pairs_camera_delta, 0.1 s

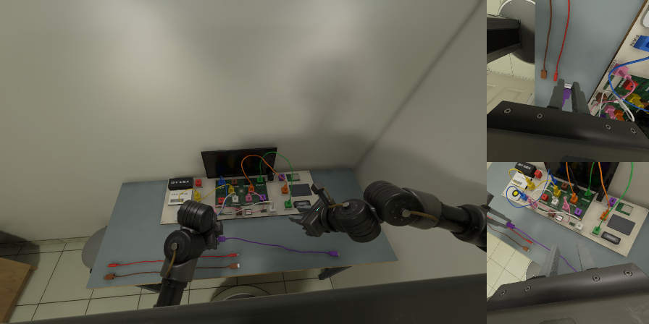R 171 166 636, -41 17 90, 71 -55 43, 34. L -96 269 693, 14 60 78, -8 -78 62, 16. Base. Head -5 52. Camera 827, 0 -62 -79

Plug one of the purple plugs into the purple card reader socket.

R: position x=+0 y=+0 z=+0 | L: position x=-36 y=-36 z=+2 rotation rx=+4.5 ry=-0.5 rz=-1.5 grip=-16 | base forward=+0 left=+0 turn_left=+0.0
